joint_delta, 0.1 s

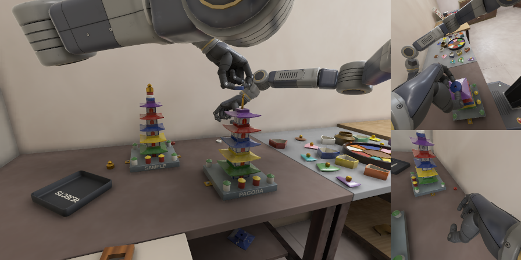R joints 25 72 -83 59 102 -55 -14, 588 -22 127, -28 30 -91, 73 69 0, 24, tips 16 20 107, 16 74 107, 6 44 74, -10 40 66, -21 39 59. L joints 47 86 -74 106 119 -76 -12, 347 59 290, -33 -7 -94, -21 98 0, 15, tips 17 -25 107, 17 -67 108, 7 -44 63, -10 -43 56, -22 -42 51. Torso joints 560. Camera -125 319 334, 92 -27 -29, -28 -96 1

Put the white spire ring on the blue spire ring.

R482489487453463559549501i500500500m500500500l500500500 L470514491495482536539485t500489496i502512495m500500500r500500500l500500500
